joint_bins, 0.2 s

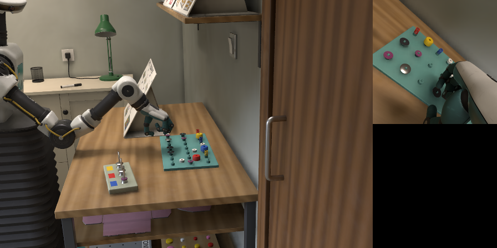R joints 47 4 91 5 -94 -2, 633 -247 62, 0 0 -100, 100 5 0, 19, tips 16 23 107, 17 71 108, 7 43 74, -10 41 66, -22 39 60. Torso joints 238. Base. Camera 552 -1772 594, 12 95 -30, 99 -13 -3

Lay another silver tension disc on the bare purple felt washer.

139 113 103 126 141 109 53 128 128 128 128 128 128 128 128 128 128 128 128 128 128 128 128 128 128 128
